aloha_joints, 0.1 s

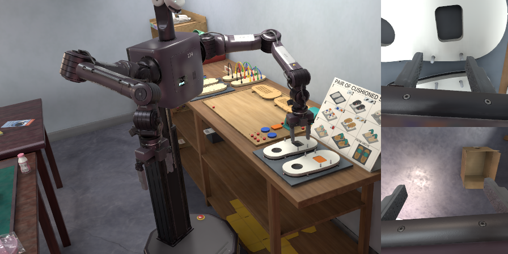R joints -5 117 -5 107 -72 22 110, 388 -475 266, 0 0 -100, 0 100 0, 110. L joints 88 46 -110 85 -68 0 89, 517 277 84, 1 0 -100, 65 76 1, 60. Torso joints 789. Base. Camera 1259 -1213 953, -62 66 -42, 76 64 -13
[1.536, 0.800, -1.924, 1.478, -1.188, 0.002, 1.547, 0.55, -0.091, 2.035, -0.087, 1.861, -1.252, 0.391, 1.926, 1.00, 0.789, 0.000, 0.000, 0.000]

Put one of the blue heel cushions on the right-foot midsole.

[1.544, 0.995, -1.939, 1.706, -1.184, -0.067, 1.459, 0.55, -0.094, 2.036, -0.084, 1.861, -1.251, 0.390, 1.927, 1.00, 0.789, 0.000, 0.000, 0.000]
